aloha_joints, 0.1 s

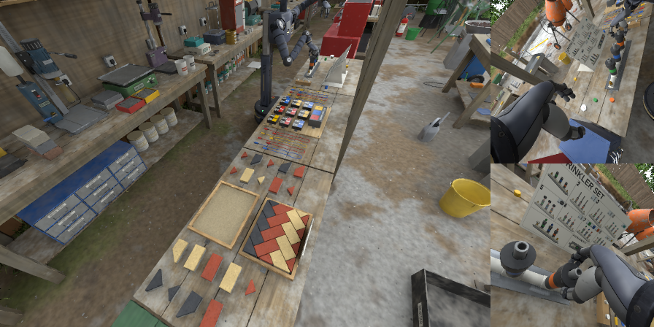R joints 33 25 -46 132 11 -115 61, 440 -111 167, 0 0 -100, 99 -15 0, 52, tips 15 13 124, 23 80 126, 6 80 125, -11 43 56, -22 42 51. L joints 86 96 -53 108 117 -87 -22, 380 426 411, -1 0 -100, -76 65 1, 64, tips 15 -7 124, 24 -86 125, 6 -87 125, -10 -40 66, -21 -39 59. Torso joints 733. Base. Camera 864 -2420 959, -34 60 -72, 89 45 -5
[1.496, 1.678, -0.931, 1.882, 2.038, -1.519, -0.384, 0.67, 0.015, -0.007, 0.124, 0.024, -0.086, 0.125, 0.006, -0.087, 0.125, -0.010, -0.040, 0.066, -0.021, -0.039, 0.059, 0.578, 0.430, -0.807, 2.308, 0.200, -2.008, 1.057, 0.54, 0.015, 0.013, 0.124, 0.023, 0.080, 0.126, 0.006, 0.080, 0.125, -0.011, 0.043, 0.056, -0.022, 0.042, 0.051, 0.733, 0.000, 0.000, 0.000]

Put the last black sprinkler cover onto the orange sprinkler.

[1.470, 1.674, -0.960, 2.027, 1.977, -1.389, -0.223, 0.67, 0.015, -0.007, 0.124, 0.024, -0.086, 0.125, 0.006, -0.087, 0.125, -0.010, -0.040, 0.066, -0.021, -0.039, 0.059, 0.793, 0.536, -0.947, 2.326, 0.418, -2.007, 1.258, 0.62, 0.015, 0.009, 0.124, 0.023, 0.084, 0.126, 0.006, 0.084, 0.125, -0.011, 0.043, 0.057, -0.021, 0.041, 0.052, 0.731, 0.000, 0.000, 0.000]
